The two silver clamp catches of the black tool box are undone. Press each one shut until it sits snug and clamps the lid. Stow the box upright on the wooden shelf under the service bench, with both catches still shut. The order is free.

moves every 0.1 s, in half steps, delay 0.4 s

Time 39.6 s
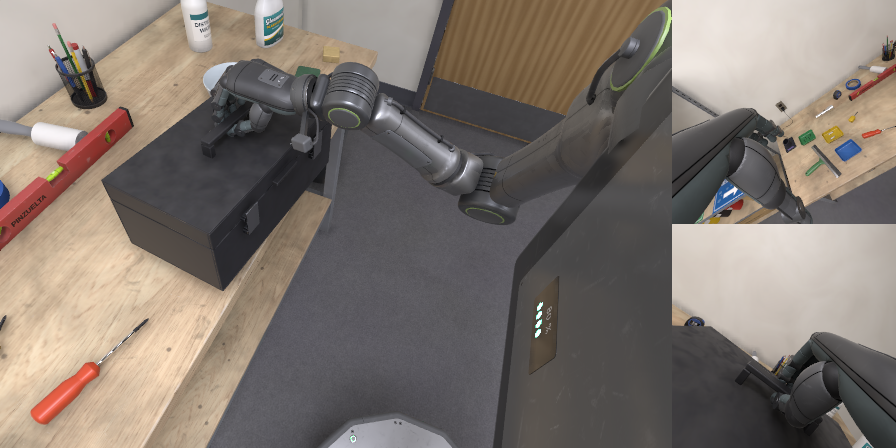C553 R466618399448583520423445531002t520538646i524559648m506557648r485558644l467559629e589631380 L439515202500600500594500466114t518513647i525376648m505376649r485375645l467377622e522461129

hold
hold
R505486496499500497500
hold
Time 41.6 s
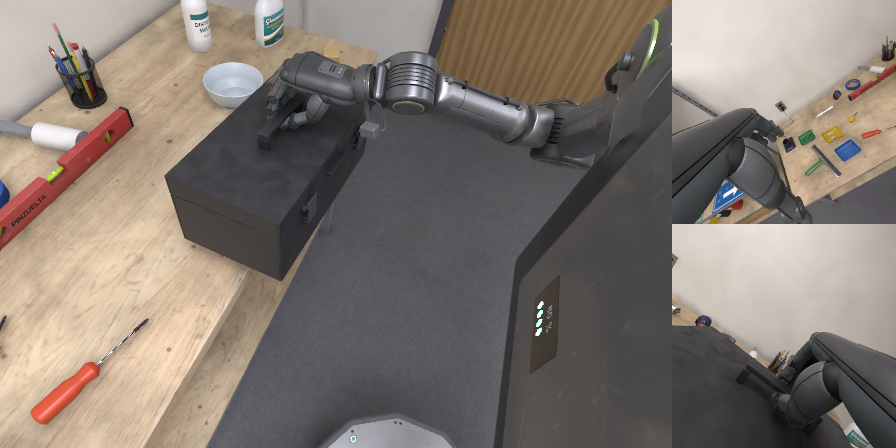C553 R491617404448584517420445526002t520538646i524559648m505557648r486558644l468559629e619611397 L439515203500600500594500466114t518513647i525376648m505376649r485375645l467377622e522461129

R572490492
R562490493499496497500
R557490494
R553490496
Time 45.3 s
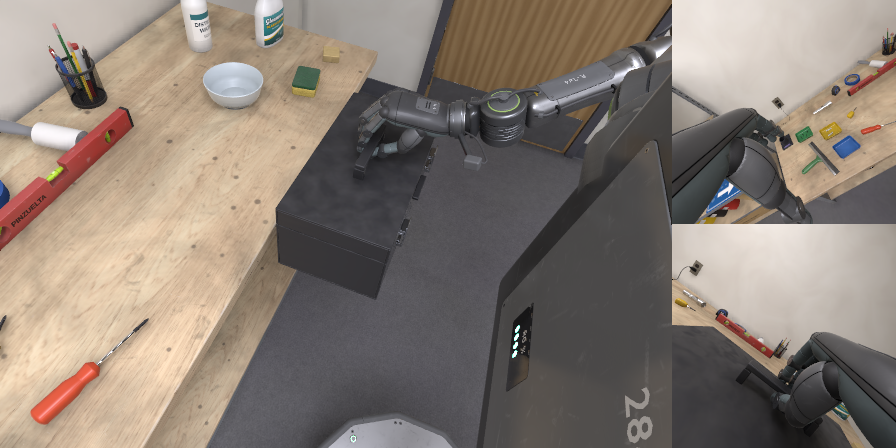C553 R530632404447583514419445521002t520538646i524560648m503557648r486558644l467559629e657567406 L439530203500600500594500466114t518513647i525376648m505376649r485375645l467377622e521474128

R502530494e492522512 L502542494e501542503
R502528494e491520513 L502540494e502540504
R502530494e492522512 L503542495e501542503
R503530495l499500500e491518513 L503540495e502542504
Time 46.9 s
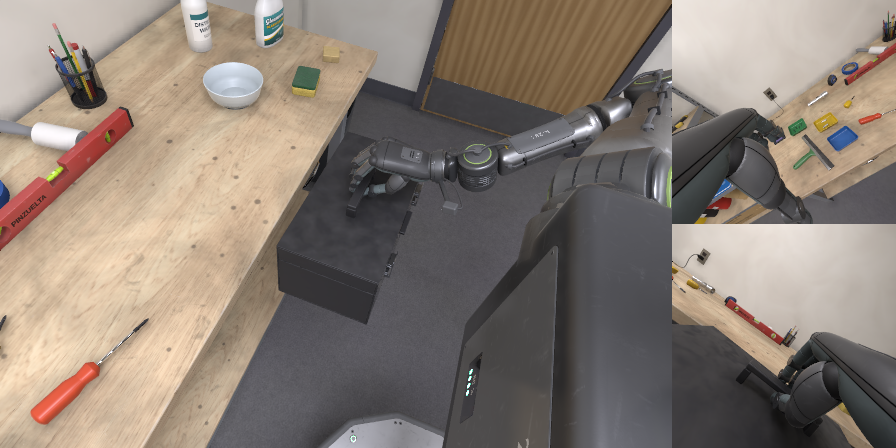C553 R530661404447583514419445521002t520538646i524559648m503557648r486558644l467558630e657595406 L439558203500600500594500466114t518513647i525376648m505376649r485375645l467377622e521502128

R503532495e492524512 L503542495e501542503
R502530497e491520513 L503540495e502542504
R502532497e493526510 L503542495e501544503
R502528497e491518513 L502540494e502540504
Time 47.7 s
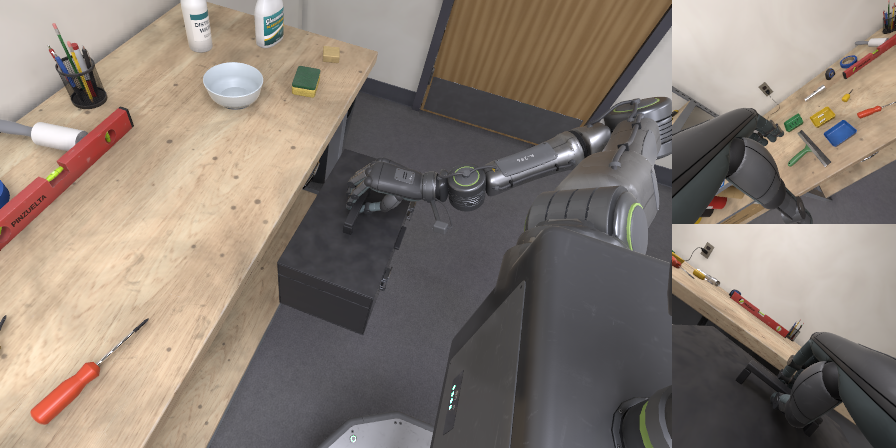C553 R530676404447583514419445521002t520538646i524559648m503557648r486558644l468559630e657610406 L439573203500600500594500466114t518513647i525376648m505376649r485375645l467377622e521517128

R503534495e492526512 L503544495e501544503
R503534495e493530510 L501546496e501546503
R501532496e491522513 L501542496e502544504
R502534497e492526512 L502544494e501544503
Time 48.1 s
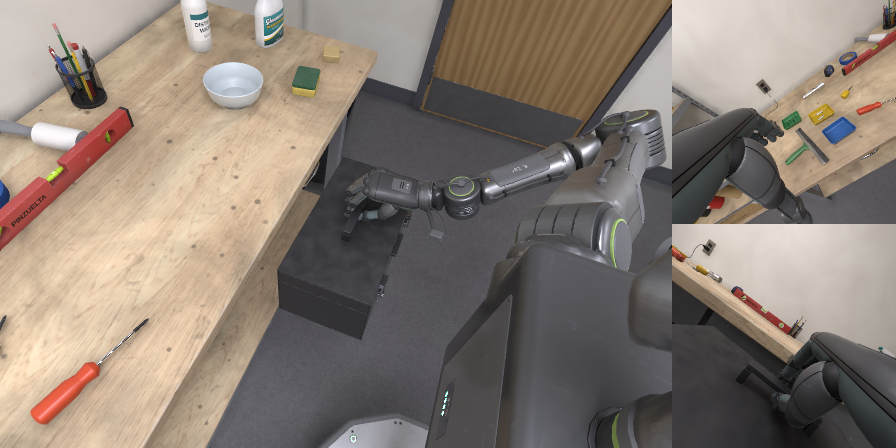C553 R530682404447583514419445521002t520538646i524559648m503557648r486558644l468559630e657617406 L439580202500600500594500466114t518513647i525376648m505376649r485375645l467377622e521524128

R502530497e490520515 L503540495e502542504
R503530495e492522512 L503542495e501542503
R503528495e491520513 L503540495e502540504
R503530495e491520513 L502540494e502540504
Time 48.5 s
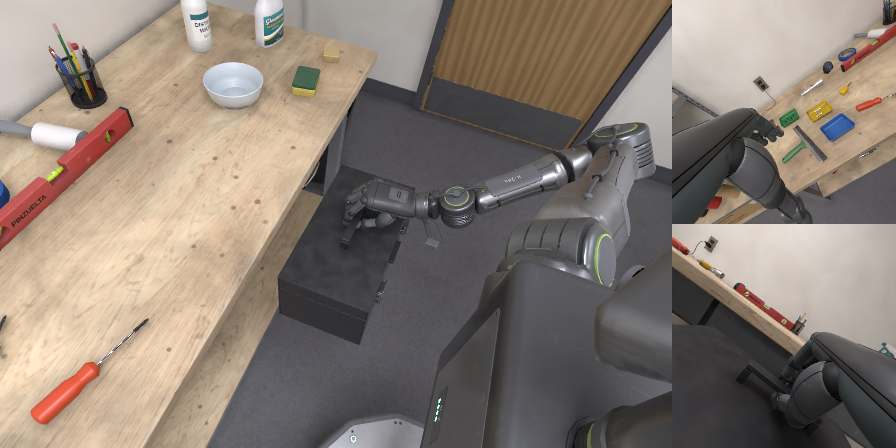C553 R530690404447583514419445521002t520538646i524559648m503557648r486558644l468559630e657625406 L439588203500600500594500466114t518513647i525376648m505376649r485375645l467377622e521532128

R502532497e491522513 L502542494e502542504
R502534497e493528510 L501544496e501544503
R502532497e492524512 L502542497e501542503
R503530495e493524510 L502542497e501542503
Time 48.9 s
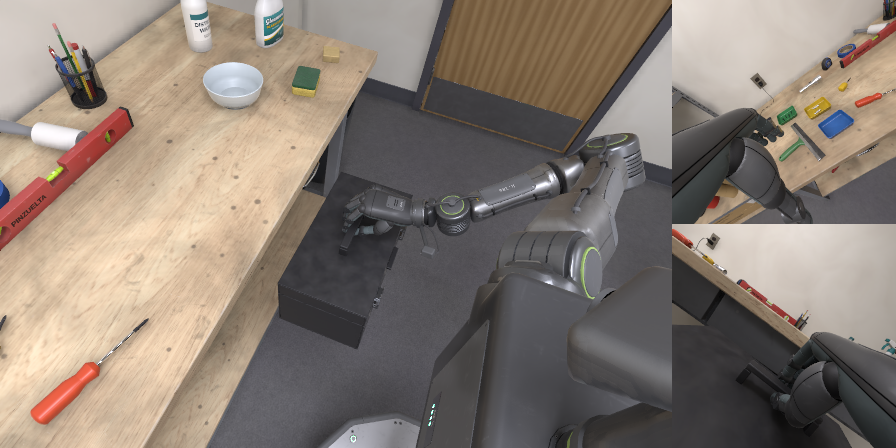C553 R530697404447583514419445521002t520538646i524559648m503557648r486558644l468559630e657632406 L439595202500600500594500466114t518513647i525376648m505376649r485375645l467377622e521539128

R502528494e491518513 L503538495e502540504
R502530494e492522512 L502540494e502544501
R502532497e492524512 L502542494e501544503
R502532497e492522512 L501542496e501542503
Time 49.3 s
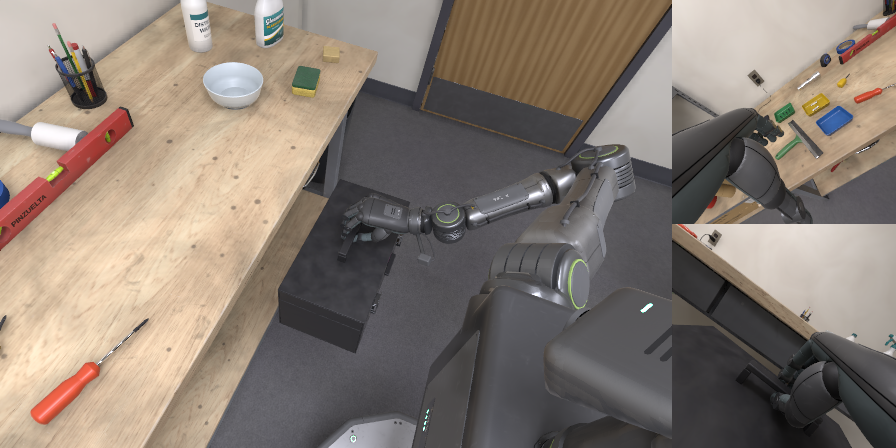C553 R530705404447583514419445521002t520538646i524559648m503557648r486558644l468559630e657639406 L439602203500600500594500466114t518513647i525376648m505376649r485375645l467377622e521546128

R502528497e489514517 L502538497e504538505
R503520495e484498525 L502530497e509534508
R503512495e481488526 L503522495e509528508
Re492506512 Le506518506
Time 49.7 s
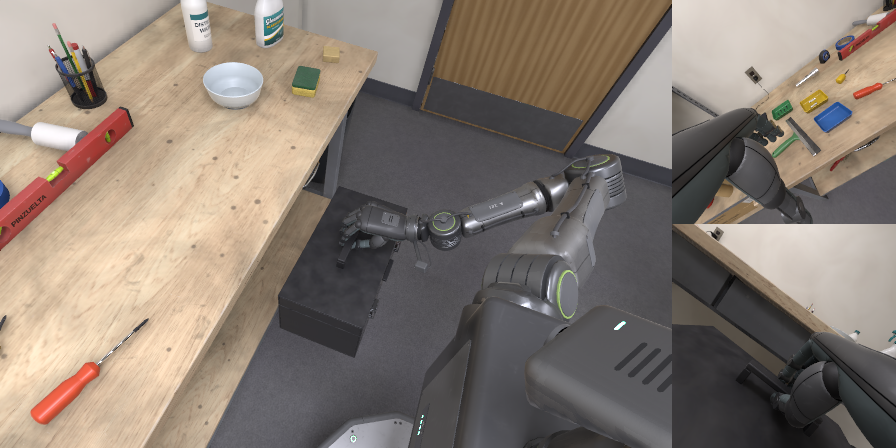C553 R530712404447583514419445521002t520538646i524559648m503557648r486558644l468559630e657646406 L439609202500600500594500466114t518513647i525376648m505376649r485375645l467377622e521553128

R502496497 L502506494
hold
hold
hold
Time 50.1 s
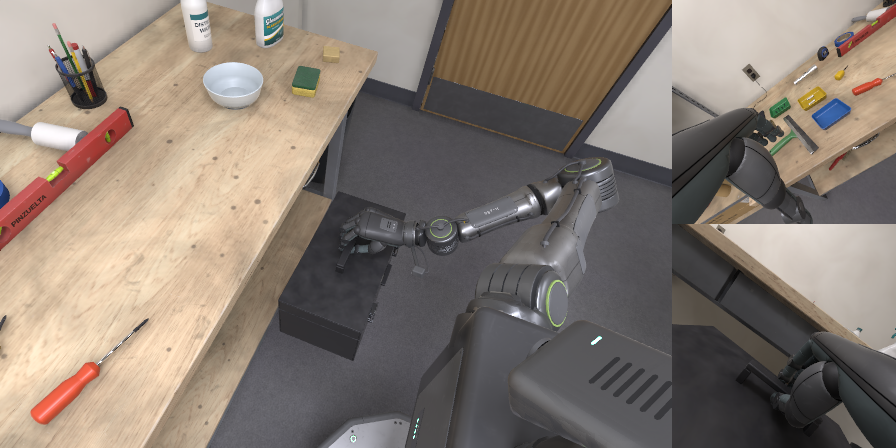C553 R530717404447583514419445521002t520538646i524559648m503557648r486558644l468559630e656650407 L439614203500600500594500466114t518513647i525376648m505376649r485375645l467377622e522559129

hold
R499500502499502497500
R495514508
R491530518499504497500
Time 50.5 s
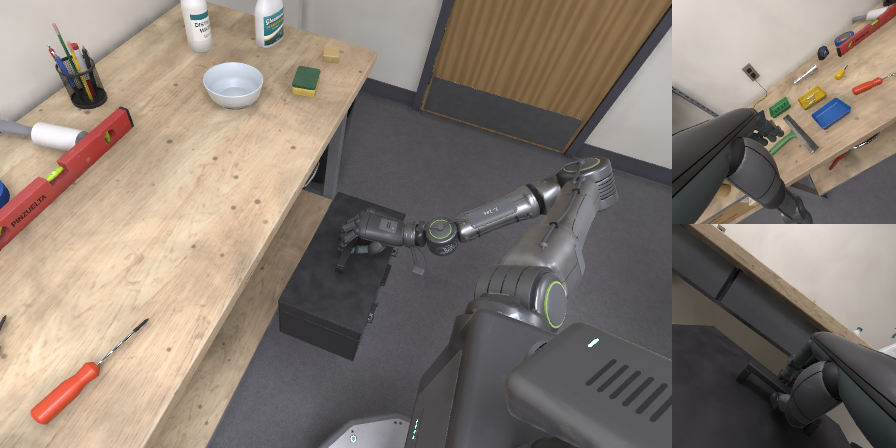C553 R530717404447584514419445521002t520538646i524559648m503557648r486558644l468559630e655650408 L439615202500600500594500466114t518513647i525376648m505376649r485375645l467377622e522560129

R486542525499504497500
R481548526498504499500
R478552526498504499500
R475552524498504499500
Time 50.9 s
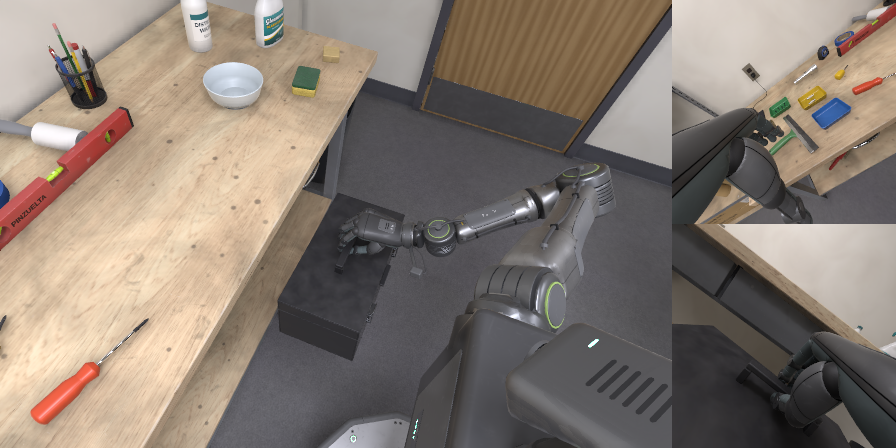C553 R530719405447584515419445522002t520538646i524559648m503557648r486558644l468559630e656654407 L439615202500600500594500466114t518513647i525376648m505376649r485375645l467377622e522560129

R475552524499504497500
R471550522499504497500
R470548521499504497500
R466548519
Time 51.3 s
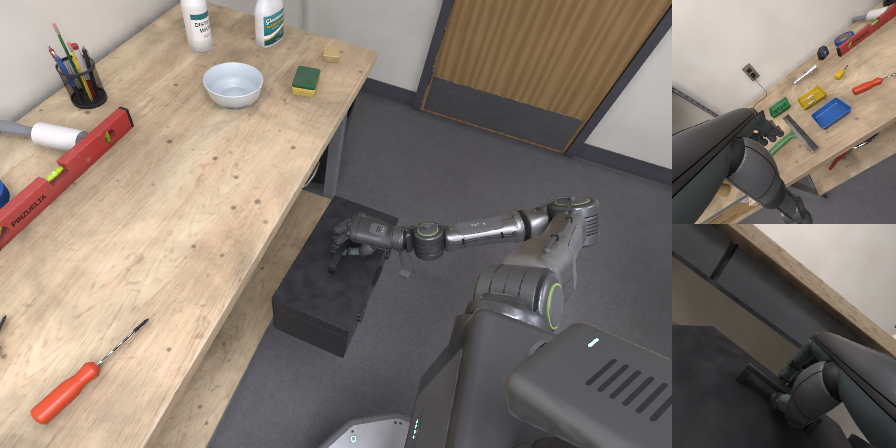C553 R526730410448584516420445524002t520538646i524559648m503557648r486558644l468559630e657672399 L439615202500600500594500466114t518513647i525376648m505376649r485375645l467377622e522560129

R462548518498504499500
R457550515
R451550513498504499500
R442552512
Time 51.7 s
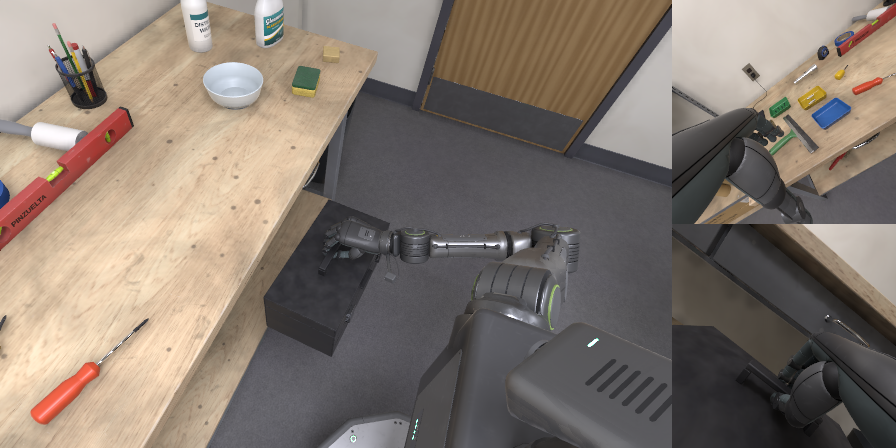C553 R521741415448584517420446526002t520538646i524559648m503557648r486558644l468559630e653689392 L439615202500600500594500466114t518513647i525376648m505376649r485375645l467377622e522560129

R431554507
R415556502499502497500
R403556494
R392550487
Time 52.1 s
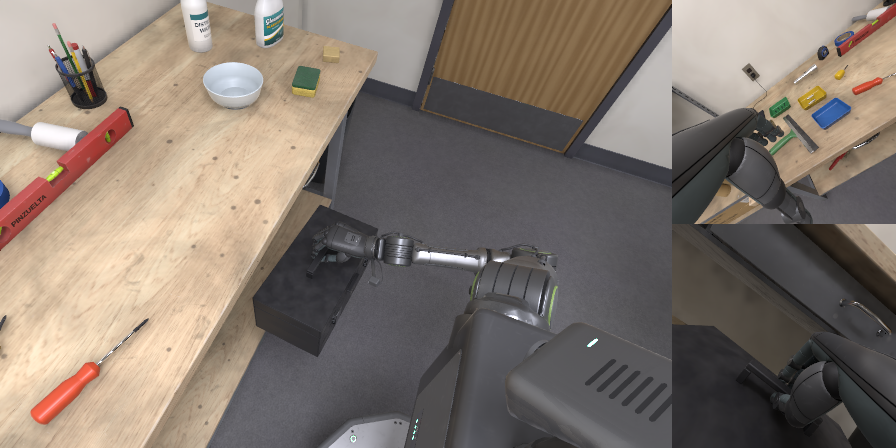C553 R513751418449584518421445528002t520538646i524560648m503557648r486558644l468559630e644704385 L439615202500600500594500466114t518513647i525376648m505376649r485375645l467377622e522560129

R386542480
R382532473
R380526467500498500500
R378518463500496500500
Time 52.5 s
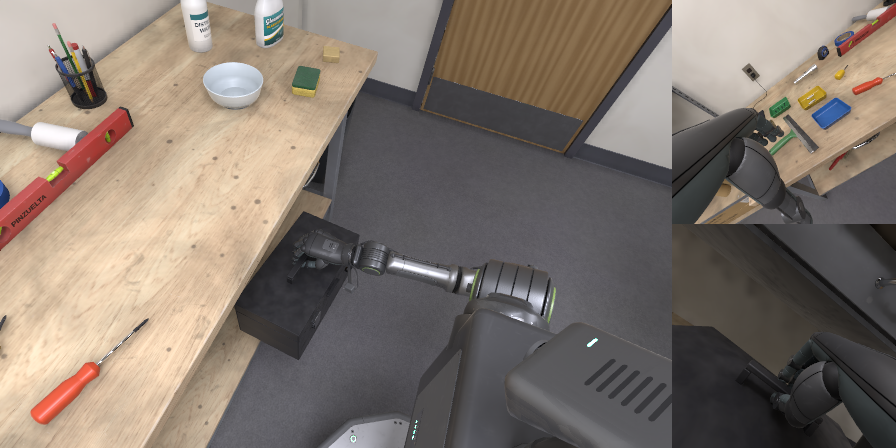C553 R498763419449584519421446529002t520538646i524559648m503557648r486558644l468559630e629719378 L439615202500600500594500466114t518513647i525376648m505376649r485375645l467377622e522560129

R377514462
R377508462498494499500
R378508463498494499500
R382508468499492497500
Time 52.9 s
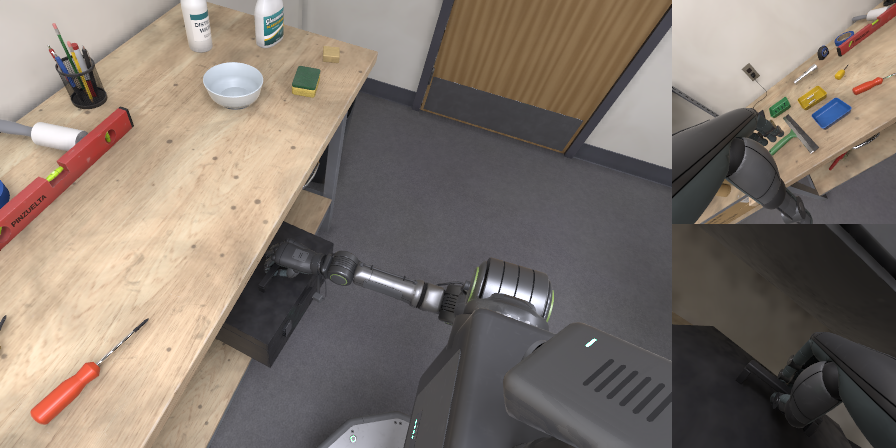C553 R477771415449584519421446528002t520538646i524559648m503557648r486558644l468559630e608731371 L439615202500600500594500466114t518513647i525376648m505376649r485375645l467377622e522560129

R388510474499492497500
R402512486499492497500
R420516495498492499500
R445522504
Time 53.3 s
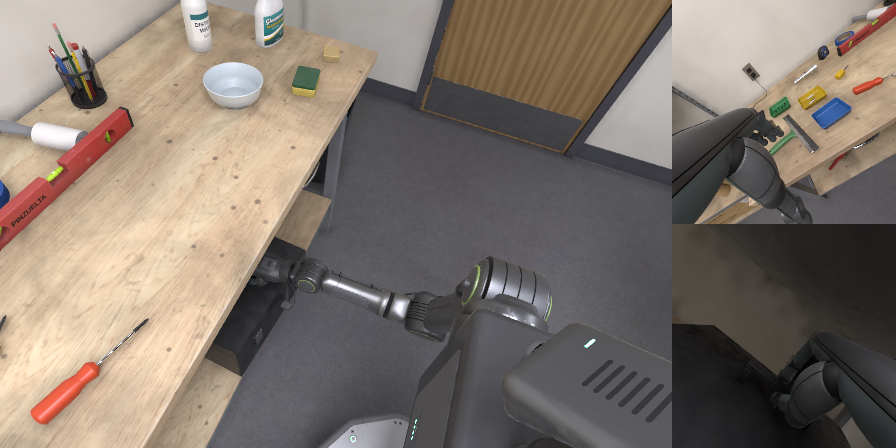C553 R456776409448584517420445526002t520538646i524560648m503557648r486558644l468559630e586736366 L439615202500600500594500466114t518513647i525376648m505376649r485375645l467377622e522561129

R465526506498496499500
R485524505
R496520502
R503516502
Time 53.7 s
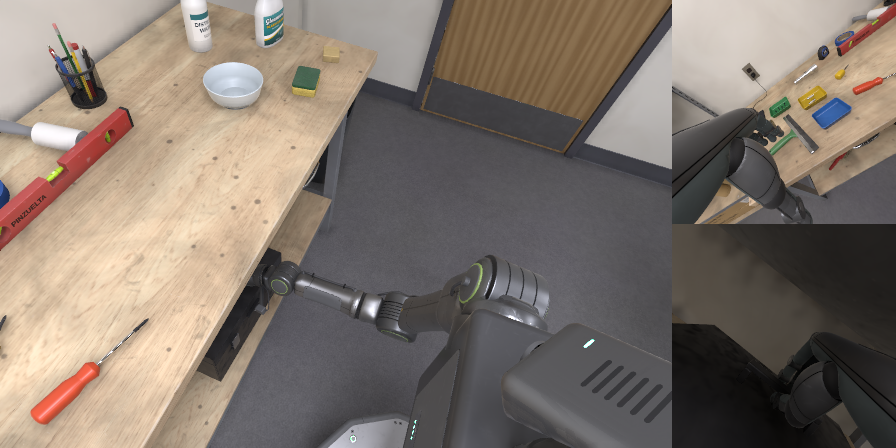C553 R439780406448584514419446522002t520538646i524560648m503557648r486558644l468559630e568735365 L439615202500600500594500466114t518513647i525376648m505376649r485375645l467377622e522561129

R503512502
R503506502 L504498498
R503502502
hold
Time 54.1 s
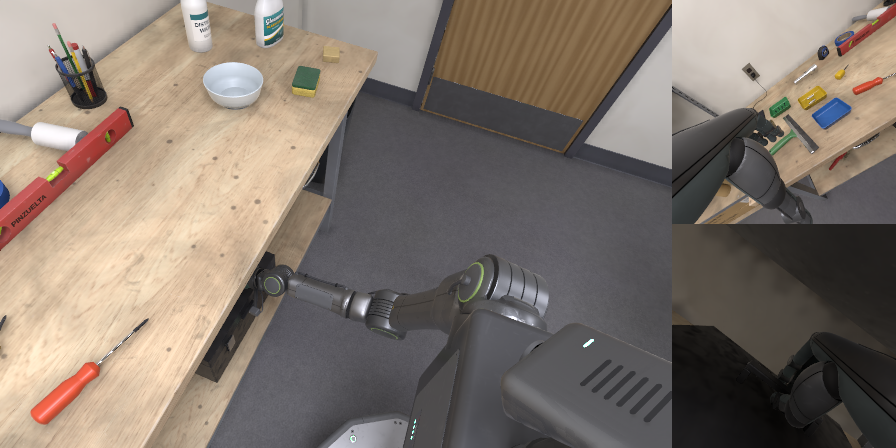C553 R435786407448584514419446521002t520538646i524559648m503557648r486558644l468559630e561734365 L439615202500600500594500466114t518513647i525376648m505376649r485375645l467377622e522561128

hold
hold
hold
hold
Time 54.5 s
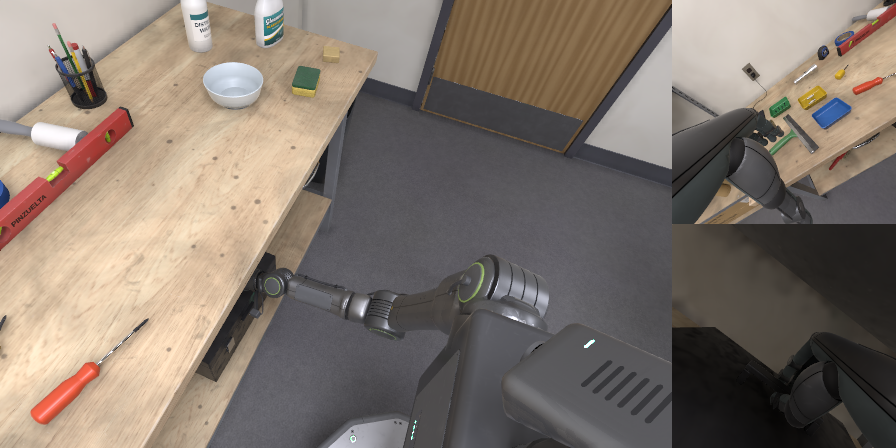C553 R435788407448584514419446521002t520538646i524559648m503557647r486557644l467560630e560734365 L439615202500600500594500466114t518513647i525376648m505376649r485375645l467377622e522561129

hold
R501494506
hold
Rm502493496r500497499l501497499
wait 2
R501494503499498502500t501520493i499490495m501496498r500499499l501499499
R501490503t499500500i500499500m499500500r501500500l500501500
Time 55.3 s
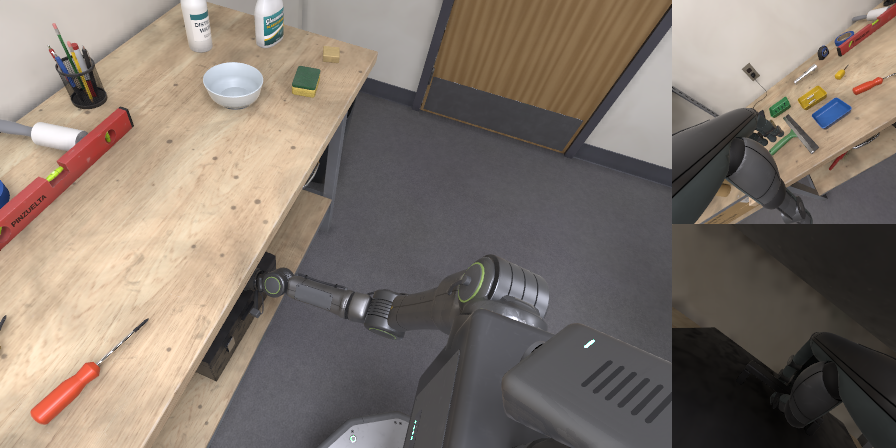C553 R435788407448584514419446521002t520538646i524559648m503557647r486557644l467560630e560734365 L439615202500600500594500466114t518513647i525376648m505376649r485375645l467377622e522561129

R503484502t500499500i500501500r500501500
R506480502m499501500r500501500l500501500
R516482498t500504499i500501500m500502500r500502500l500502500
R522480495i500501500r500502500
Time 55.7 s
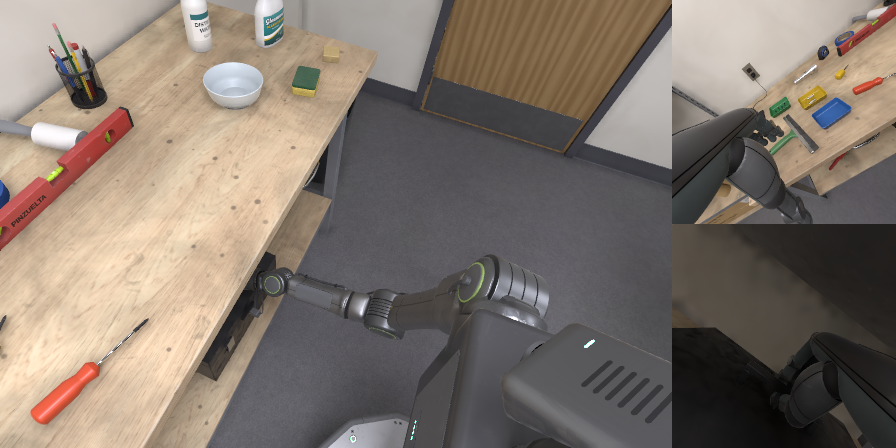C553 R435788407447584514419445521003t520538646i524560648m505557647r485557644l468560630e560733365 L439615202500600500594500466114t518513647i525376648m505376649r485375645l467377622e522561129

R537472491t499503498i500504499m500505499r500506500l500505500
R551464488t498501499i500513499m500510499r500512500l499511500
R570460484t497498499i500519499m500519499r500516500l499516500
R584462478t498491501i501517501m501518501r500518500l498518500
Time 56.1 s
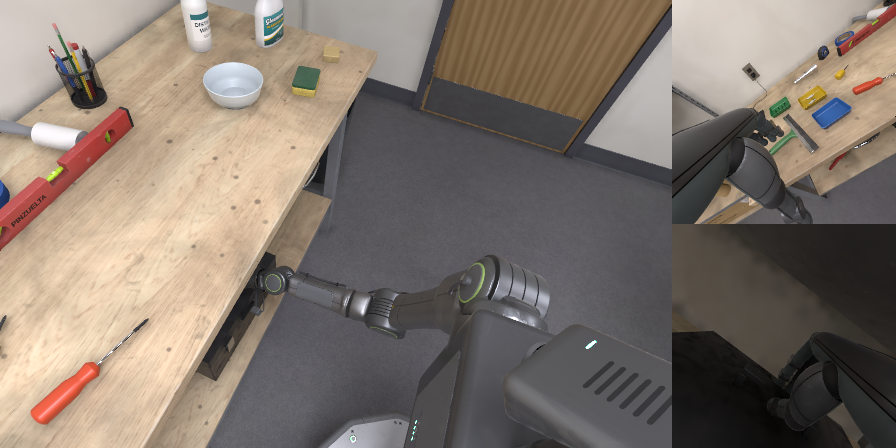C553 R436786407447583514419445520014t521529648i524562649m503559648r485559644l468561630e561734366 L439615202500600500594500466114t518513647i525376648m505376649r485375645l467377622e522561129

R599464474t499488501i501512501m501516501l500514500
R610466471t500488501i500509501m501512501r500514501l500515500
R615468470t500488501i500510501m501512501r500514501l501514500
R614468472t500493500i500507500
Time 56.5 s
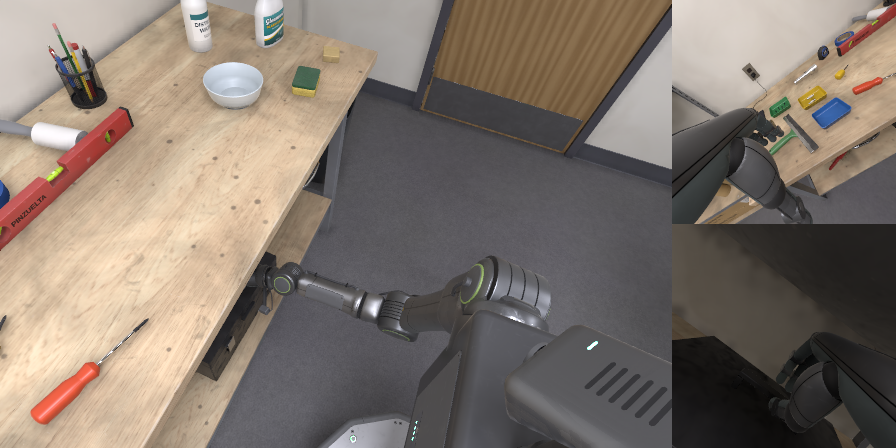C553 R443780406447583514419445520026t519530647i524575648m503571648r485571644l467572630e570735365 L439615202500600500594500466114t518513647i525376648m505376649r485375645l467377622e522560129

R597474475t500498500
R577480481t500501500m500501500
R546488487t500502500
Rt500503500
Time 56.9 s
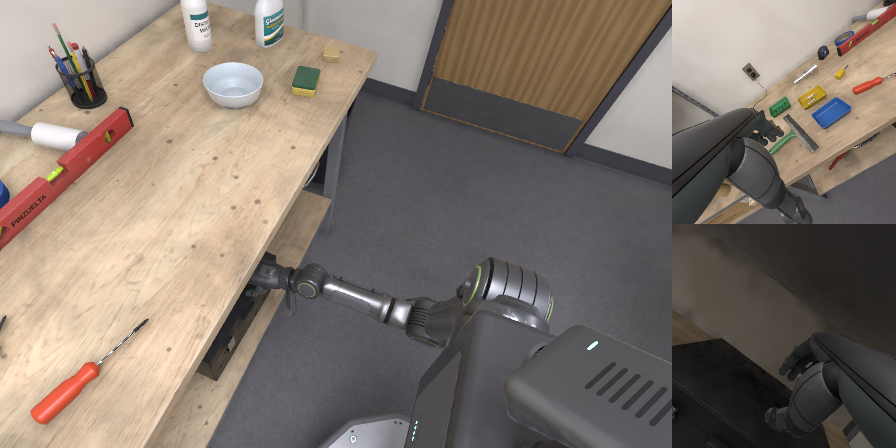C553 R460774401447584514419445521058t518515648i525590649m504590649r485590645l467593630e589737362 L439615202500600500594500466114t518513647i525376648m505376649r485375645l467377622e522560129

Rt500503500
Rt500503500
hold
hold
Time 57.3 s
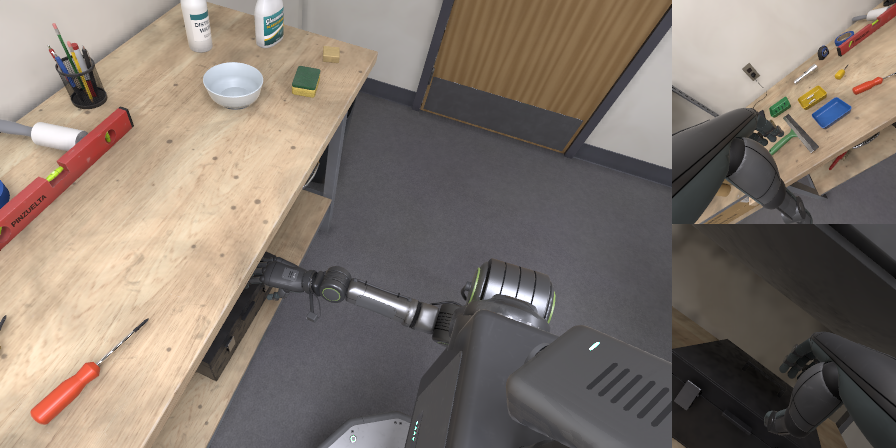C553 R474771398447584514419445520063t518513648i525594649m505594649r485595645l467597630e604736360 L439615202500600500594500466114t518513647i525376648m505376649r485375645l467377622e522560129

hold
hold
hold
R503498499
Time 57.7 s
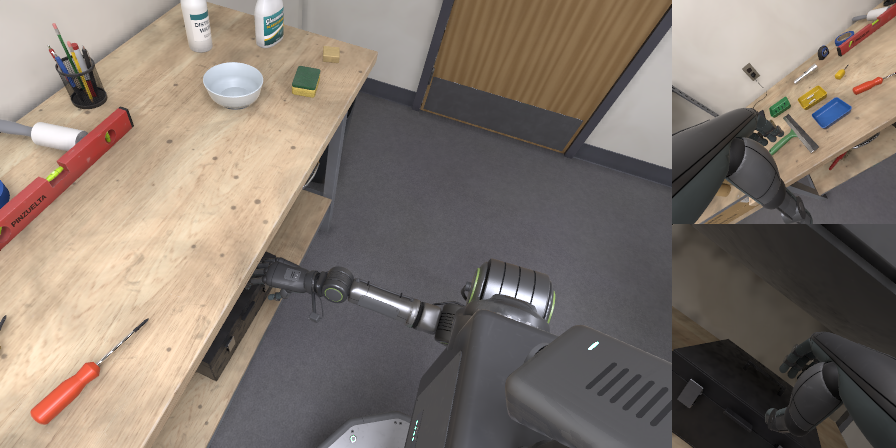C553 R475770397447584514419445521060t518516648i525594649m505594649r485595645l467597630e605736360 L439615202500600500594500466114t518513647i525376648m505376649r485375645l467377622e522560129

hold
hold
hold
hold
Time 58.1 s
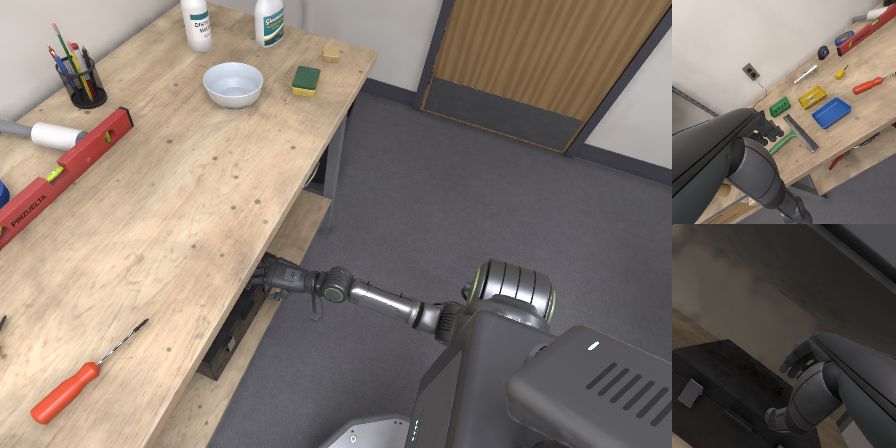C553 R475770397447584513419445521060t518517648i525594649m505594649r485595645l467597630e605736360 L439615202500600500594500466114t518513647i525376648m505376649r485375645l467377622e522560129

done
